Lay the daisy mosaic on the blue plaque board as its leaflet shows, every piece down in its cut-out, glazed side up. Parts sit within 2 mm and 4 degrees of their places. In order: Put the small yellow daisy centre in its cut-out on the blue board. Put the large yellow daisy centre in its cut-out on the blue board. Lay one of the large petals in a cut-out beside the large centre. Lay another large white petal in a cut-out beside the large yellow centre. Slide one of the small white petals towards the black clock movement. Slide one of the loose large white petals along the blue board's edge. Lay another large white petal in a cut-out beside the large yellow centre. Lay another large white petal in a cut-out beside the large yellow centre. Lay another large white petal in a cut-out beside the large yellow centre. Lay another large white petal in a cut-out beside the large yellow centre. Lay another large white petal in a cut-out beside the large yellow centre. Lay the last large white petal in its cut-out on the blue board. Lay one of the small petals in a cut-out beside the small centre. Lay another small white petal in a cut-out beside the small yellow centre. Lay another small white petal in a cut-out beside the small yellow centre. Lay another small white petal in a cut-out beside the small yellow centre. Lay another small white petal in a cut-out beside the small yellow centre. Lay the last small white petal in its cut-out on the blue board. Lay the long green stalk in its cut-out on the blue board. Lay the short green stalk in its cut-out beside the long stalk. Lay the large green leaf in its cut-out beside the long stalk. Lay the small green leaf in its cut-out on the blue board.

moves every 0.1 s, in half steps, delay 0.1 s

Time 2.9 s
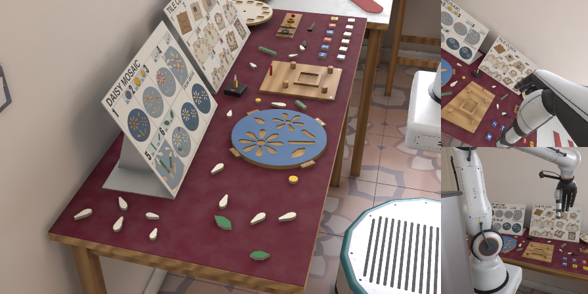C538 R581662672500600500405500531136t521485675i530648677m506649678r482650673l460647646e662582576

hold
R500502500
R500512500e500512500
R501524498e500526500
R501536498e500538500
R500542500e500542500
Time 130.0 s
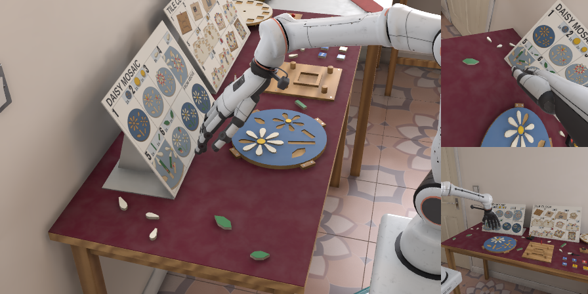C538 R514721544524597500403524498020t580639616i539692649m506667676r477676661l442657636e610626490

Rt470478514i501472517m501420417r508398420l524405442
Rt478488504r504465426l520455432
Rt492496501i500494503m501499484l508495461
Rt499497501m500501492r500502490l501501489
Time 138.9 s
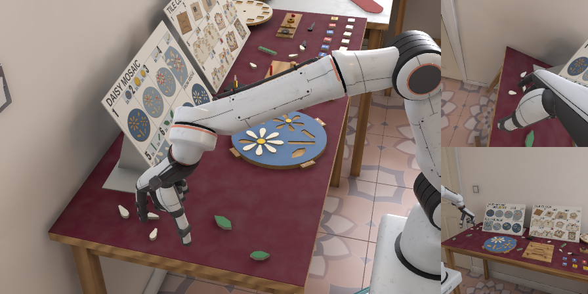C538 R469727476519597484425524561080t530506680i522654674m509560602r486556591l470554581e585632481

Rt496489497r500501502l501501502
hold
Rl500501502
hold
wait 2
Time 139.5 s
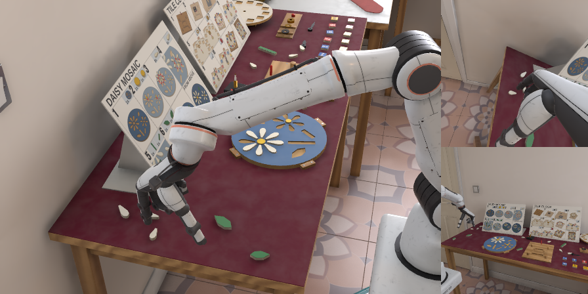C538 R469727476519597484425524561099t521484675i522649676m509562605r486557594l470555584e585632481

R502486501t500509501i499488502
R498474503500498500500t500515501i499483502
R491474511503488499500t500515501i500484501
R482486517506478499500t500512500i500488500
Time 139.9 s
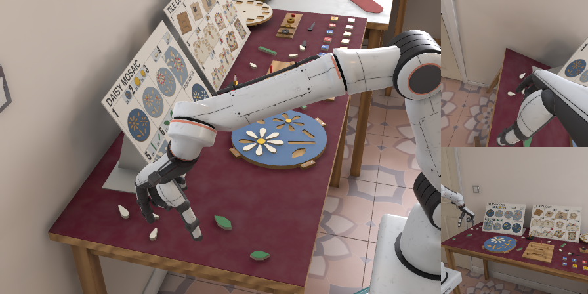C538 R468724477519597485424524560081t522496677i521634678m509562605r486557594l469555585e585632481

R474494521506472499500t500513500i500488500
R470494523506468502500t500514500i500488500
R469496525506466502500t500513500i500488500
R470498526506466502500t500511499i500488493
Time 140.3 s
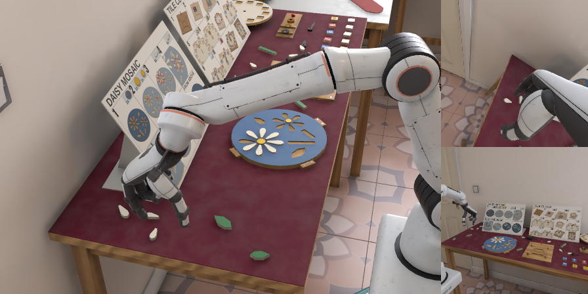C538 R462723482522597495412522543057t521512677i521619678m509562605r486557594l469555585e582633482

R470498526508466503500t500509495i500488486
R470496526507466504500t500510488i502488479
R470496526506466506500t501509483i502490485
R472498527507466504500t500504491i502490493
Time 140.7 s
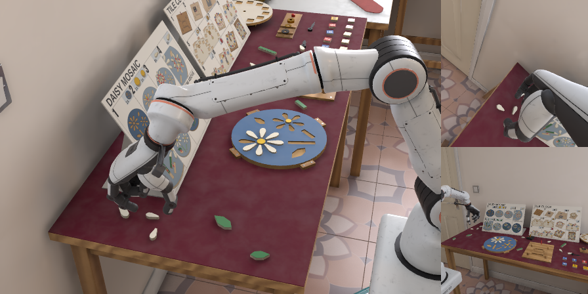C538 R455723487521598506404520519034t522526668i523602660m509562605r486557594l469555585e577635483

R473498525507466504500t501504490i501497499
R470498526506466506500t502508494i501495500
R472498527504466505500t500504498i500498499
R472498527503466507500t500508500i501490496m500500497r499500497l501501498
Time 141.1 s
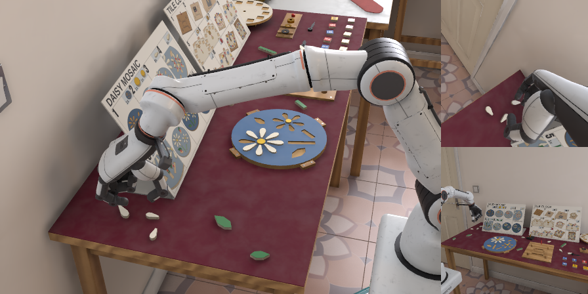C538 R448723493516598515402517494023t524534656i524595657m509562605r486557594l469555585e573638486

R472502527504466508500t500501498i500499500m500500501r499500500l501500500
R473508525504466508500t501501497m500500501
R476528525504468505500t501499498r500500501
R480544523501474506500t500502499i500499500
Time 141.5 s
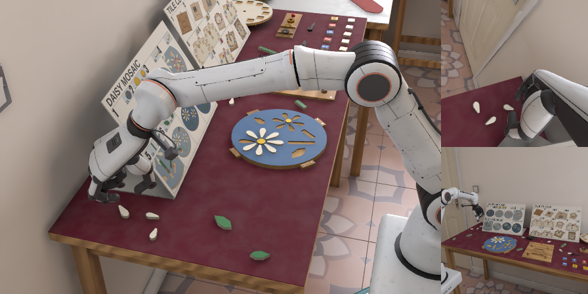C538 R441724499507597522406514469019t524536655i524593656m509561605r486557594l470555584e569640489

R486552517501482506500t501510497i501491497m500500497r500500497l500501498
R494548508501492503500t501504500i499500500m500501500r501500500l500500501
R501536503499498502500i500502501m500500501r500500501l500500501
R502524501i499505502
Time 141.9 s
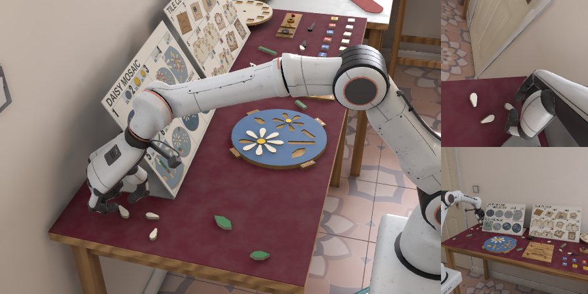C538 R438736502502597523410512459013t525542654i525591656m509562605r486557593l470555585e564644492

R503510502
hold
hold
hold
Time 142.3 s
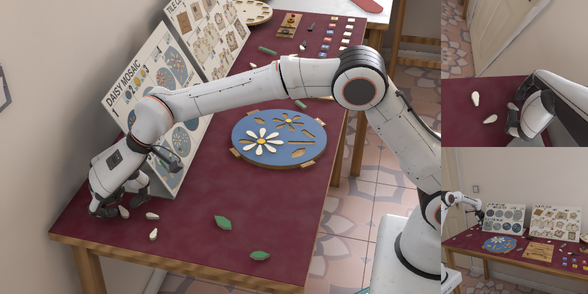C538 R438737502502597523410512459015t525541654i524593657m509561606r486557594l470555585e564644492

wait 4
R500504500t500507500i501495500
R501512498
R503512499i501495500
R502506501i501495500
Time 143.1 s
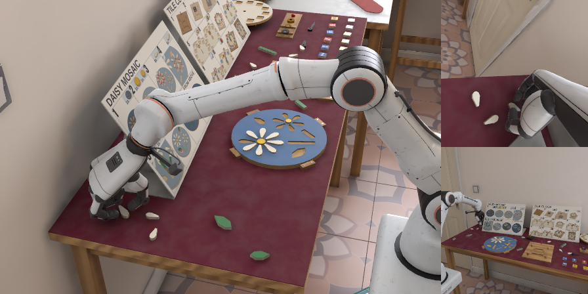C538 R438739502502597523410512459007t525547655i525589657m509561606r486557594l470555585e563645492

R502502501i500495500
Rt500501500i500495500
Rt500502500i500495500
R502496501t500503500i501495500
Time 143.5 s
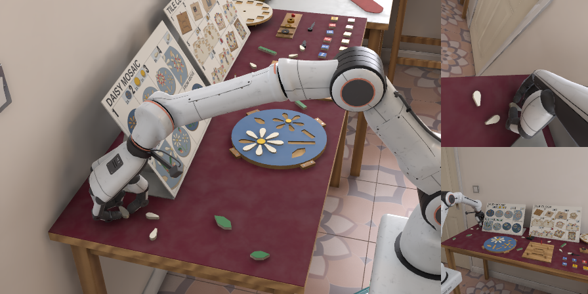C538 R438740502502597523410512459003t525548655i525583657m509561606r486557594l470555585e563645492

Rt500504500i501495500
Rt500501499i500498499m500500499r500500499l501500499
R502496501t500502498i500498498m500500496r500500496l501501497
R502484501m500499495l501500496
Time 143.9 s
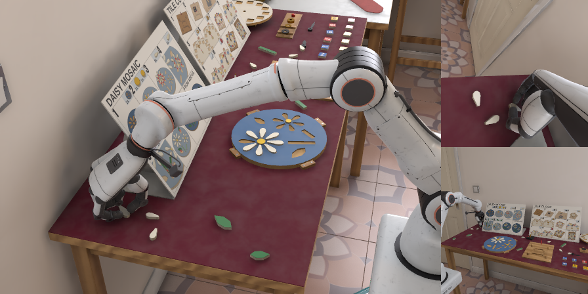C538 R438740502502597523410512459001t525548655i526581658m509561605r486557594l470555585e563645492

R504468501m500500495r500500496l500500496
R517448497500508500500m500500496r500501496l500500497
R530438491500516500500
R546448485502526501500m500501497r500501497l500501498
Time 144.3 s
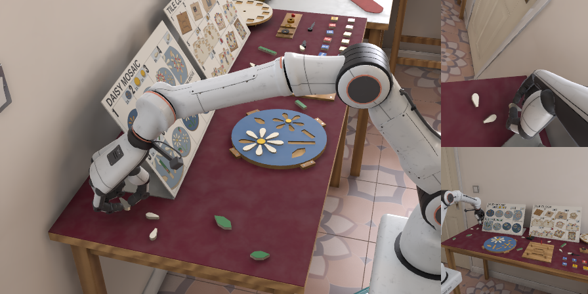C538 R440732501503597523408511463002t524548655i526581657m509561599r486557588l470556580e565643491

R557468483502532501500
R564488480500536500500
R567494480500538500500
R565498479500538500500
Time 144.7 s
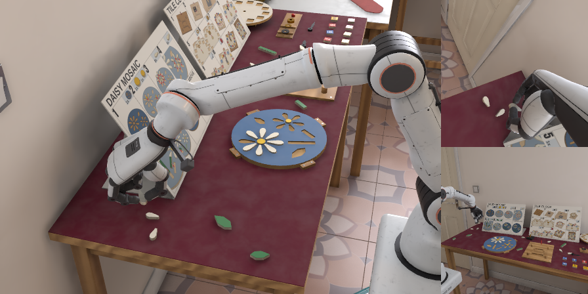C538 R452727498507597521402510486002t524548655i526581657m509562597r486558586l469557578e578635487

R564498480500536500500
R566500481501536498500
R564500483503538499500
R558500496503538499500
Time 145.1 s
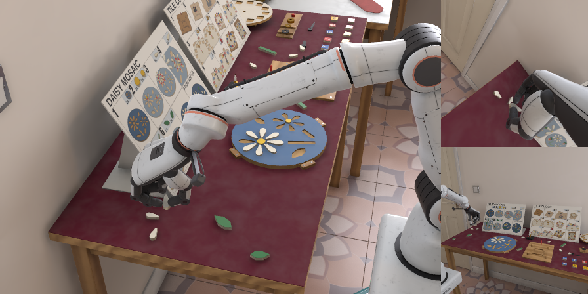C538 R466726494511598518401509514002t524548655i526581657m509562597r486558586l469557578e590630484

R553500511501536498500
R545500530501536498500
R538500547501538498500
R534500557501538498500
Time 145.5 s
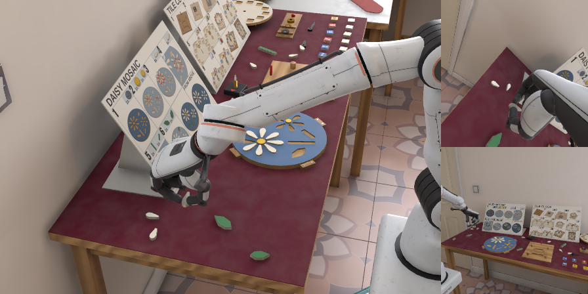C538 R476726497515598515409508540002t524548655i526581657m509562597r486558586l469557578e597628483

R534500561502538497500
R532500563504538498500
R531500564503536499500
R532500563503536499500
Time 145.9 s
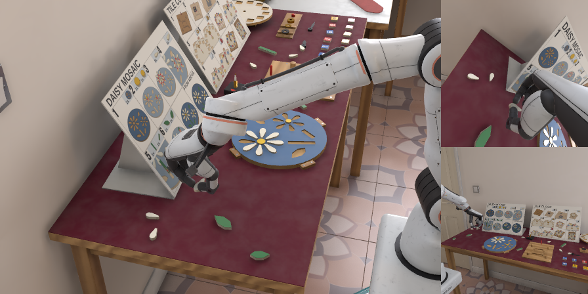C538 R483727510519598511424507564002t524548655i526581657m509562597r486558586l469557578e598628484

R532500563503538499500
R531500562503538499500
R532500563503538499500
R532500563504536498500
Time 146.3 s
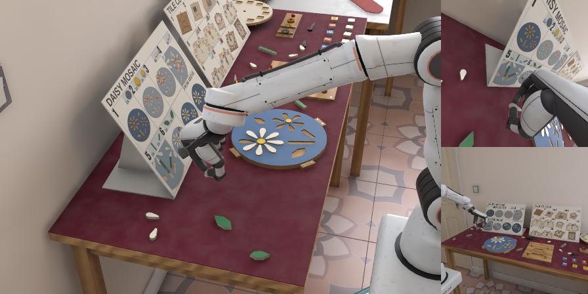C538 R489726523520598506445507583002t524548655i526581657m509562597r486558586l469557578e597628486

R531500562504536498500
R531500562504538498500
R532500563503538499500
R534500561501536498500
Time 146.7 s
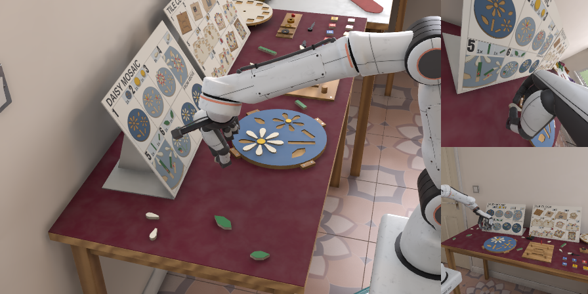C538 R496727536521598501470505595002t524548655i526581657m509562597r486558586l469557578e594629488

R532500563502538497500
R532500563504538498500
R532500563504536498500
R534500561503536499500
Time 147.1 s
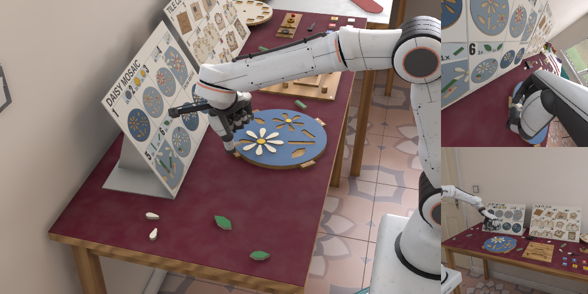C538 R502726549521598496497505600002t524548655i526581657m509562597r486558586l469557578e591630491

R532502560501538498500
R531506557502536497500
R530512556502532497500
R525522546501526498500
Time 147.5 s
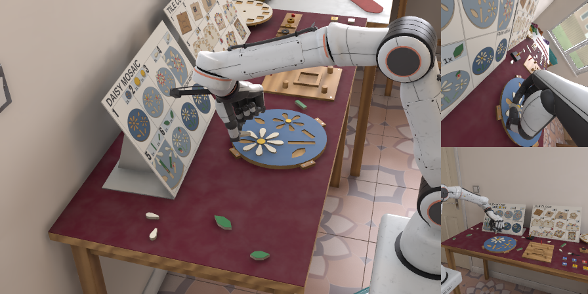C538 R509727562520598491524504597002t524548655i526581657m509562597r486558586l469557578e586632496

R519532532503520499500
R510532517
R506524506501504498500
hold
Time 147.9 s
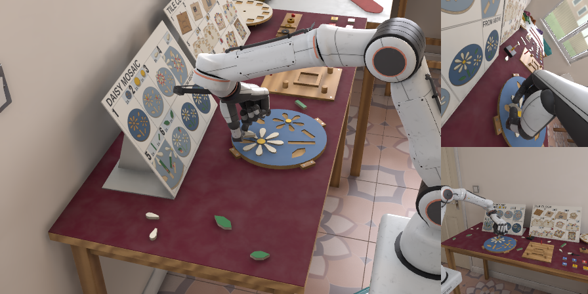C538 R512734568519598490536503593002t524548655i526581657m509562597r486558586l469557578e582635501

hold
R501498498
hold
hold
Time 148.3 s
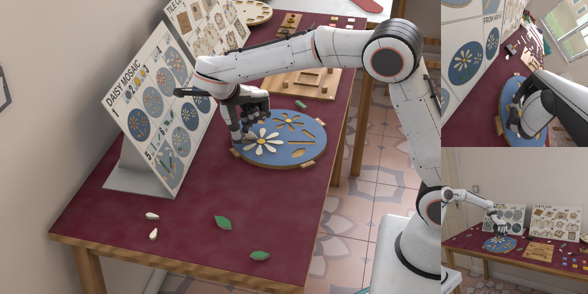C538 R512735568519598489536503593002t524548655i526581657m509562597r486558586l469557578e581635501

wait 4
R501504498509500504500
R499508497514500507500
R499508497511500505500
R501504498
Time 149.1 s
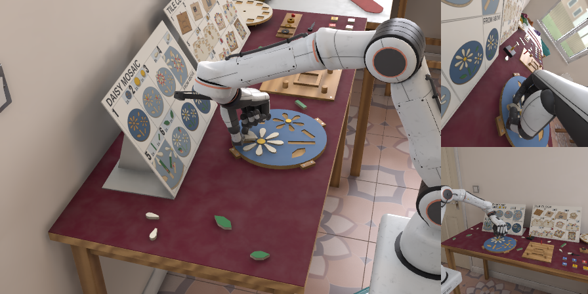C538 R511736568517598495536499593002t524548655i526581657m509562597r486558586l469557578e582635500

R501504498
R503504499
R503502499498500499500
R502500497498500496500
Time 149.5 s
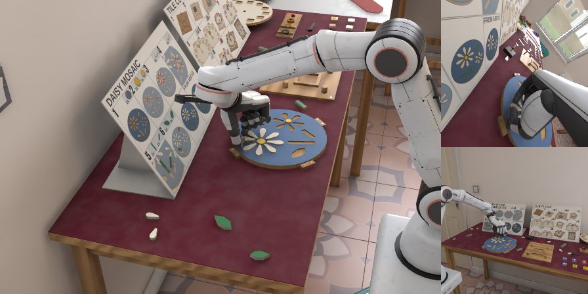C538 R511737568516599497536497593002t524548655i526581657m509562597r486558586l469557578e582635500

R501500498497500493500
R500502500497500493500
hold
R502500501499500497500
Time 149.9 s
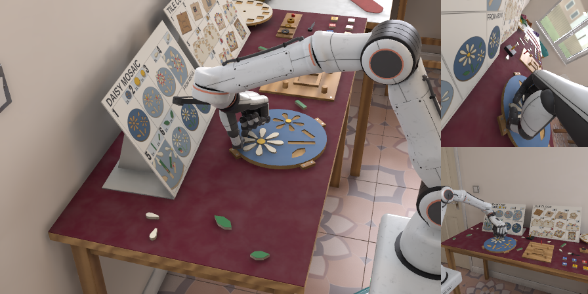C538 R511738567520598495536498593002t524548655i526581657m509562597r486558586l469557578e579636500

hold
hold
hold
hold
hold
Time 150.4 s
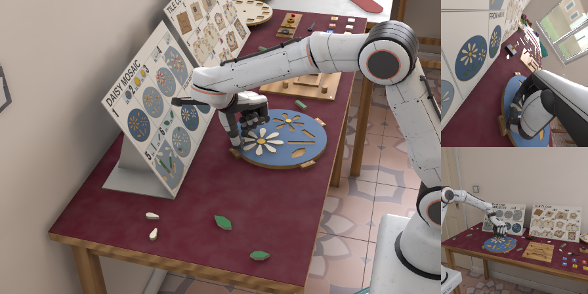C538 R511738568521598495536497593002t524548655i526581657m509562597r486558586l469557578e579636501

R501500498
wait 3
R501500498500498500500t501501500i500499500
Rt500501500i500500501
Rt500499500i500501500
R503496499499502502500t500498500i500502500
R502488501t500497500i500503500
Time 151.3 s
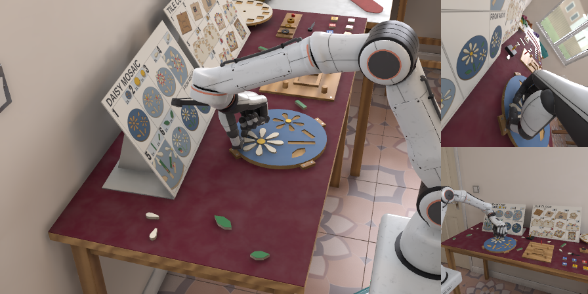C538 R511738567521598495535497593002t525548655i526581657m509562597r486558586l469557578e579636501

R502476501t500496500i499504500
R501470498t500494500i499508500m500500503r500500503l500500502
R501468496500498500500t500496500r500498504l501498504
R493464478500490500500m499501505r500498504l501498504
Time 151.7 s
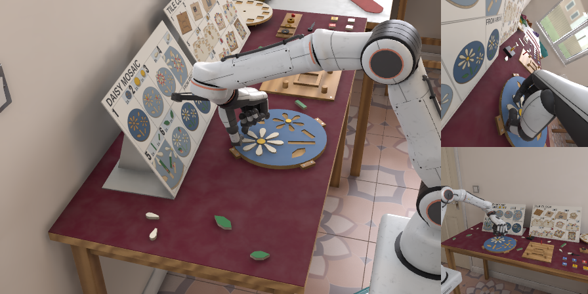C538 R511734567521598494536498593009t525544655i525587657m509562597r486558587l469557579e580635500

R484462456499482502500m499500506r500500503l501499503
R475472433499474504500r500500503l500500502
R470486419498468506500l500500502
R466494414496466507500r500500502
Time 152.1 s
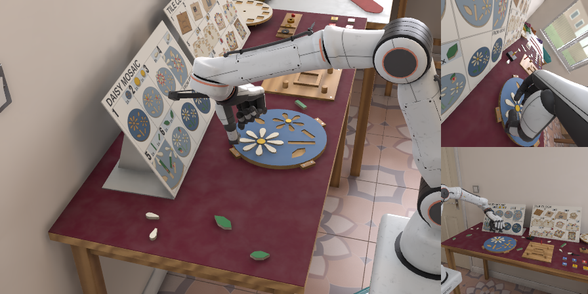C538 R508727559520598497524498597014t525541655i525591657m509562604r486557592l470555583e585632495

R466496417496466507500m500500501
R466498414496464507500
R468498416494464506500
R468498416494466506500
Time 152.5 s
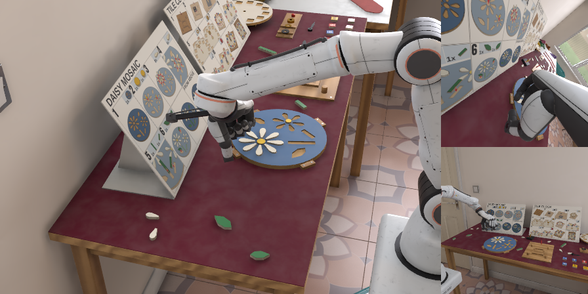C538 R500727541517599500498501600014t525541655i525591657m509562605r486557593l469555584e591630489

R466498417494466506500
R465500416494466506500
R466500417492466504500
R465498416491464506500
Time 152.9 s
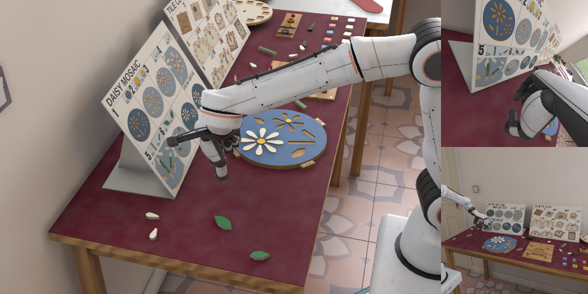C538 R492727522514599501472503596014t525541655i525591657m509562605r486557593l469555584e595628485

R466498417491464506500
R466498417492466504500
R466498417491466503500
R465498416491464503500
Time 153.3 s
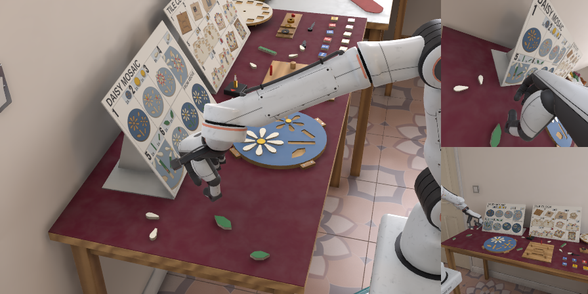C538 R485727504512599500448506585014t525541655i525591657m509562605r486557593l469555584e597628483

R464498421491466503500
R461498426491466503500
R457498435492464502500
R446498459492464502500
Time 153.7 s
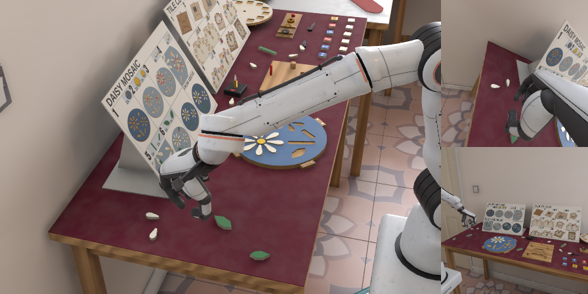C538 R477727486511599498428510568014t525541655i525591657m509562605r486557593l469555584e595628481

R435500485492466502500
R430512508492470502500
R434524519492474502500
R454538518493482503500
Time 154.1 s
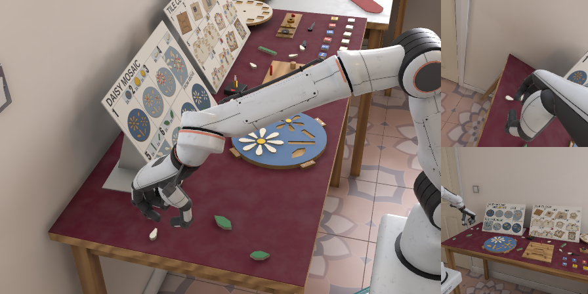C538 R464728481513599497413513547014t525541655i525591657m509562605r486557593l469555584e586631481

R477544513495492504500
R493536507498498503500
R498524506
hold
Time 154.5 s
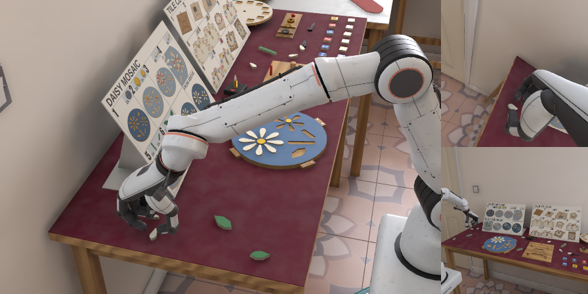C538 R457736482514599495409515539014t525541655i525592657m509562605r486557593l469555584e579635482

R502502504
hold
hold
hold
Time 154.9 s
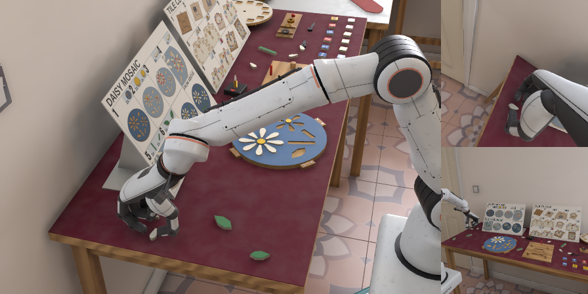C538 R457738483513599495409514539014t525541655i525592657m509562605r486557593l469555584e578635482

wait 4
R502504501t500505500i500494500
R502510501
R502512501
R502508501t500503500i501494499
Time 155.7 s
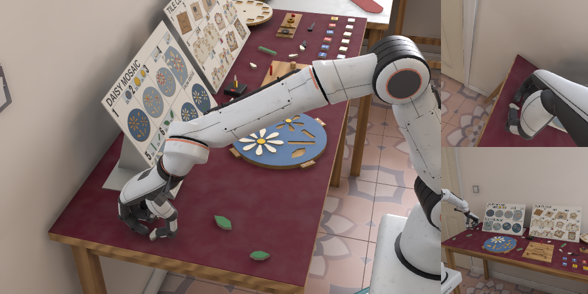C538 R457740483513599495409514539008t525546655i525587657m509562605r486557593l469555584e578635482

Ri501494499
Rt500502500i501494500
Rt500503500i501495500
Rt499504500i500495500
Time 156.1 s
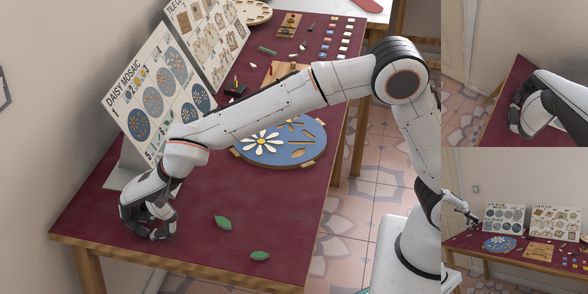C538 R457740483513599495409514539002t525548655i526581657m509562605r486557593l469555584e577635482

Ri500494500
Rt500500499i500499499
R503486502t501502498i501498498m500500498r500501498l501501498
R505470503m500500496r500500496l501501497
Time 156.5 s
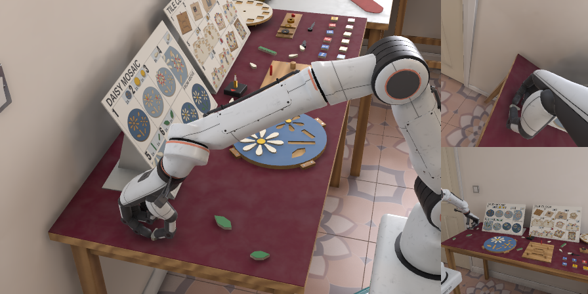C538 R457740483513599495409514539000t524549655i526579657m509562605r486557593l469555584e577635482

R509448511499502502500t500504499i500497499m500500495r500500496l501501496
R520438523499506502500t500504499m500500495r500500496l500501497
R538440547502510501500m500500496l500501497
R555456566502512501500r499501497
